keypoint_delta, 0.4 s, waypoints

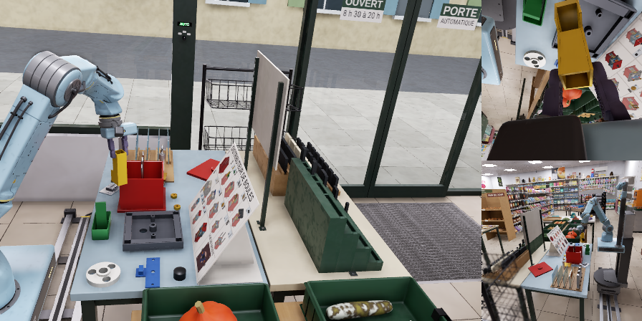R -342 561 1193, 14 98 -15, 73 1 68, 31. Base. Camera 1625, 4 42 91, 100 -9 0

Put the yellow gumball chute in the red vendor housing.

R504486571547501540482501509 B500500500
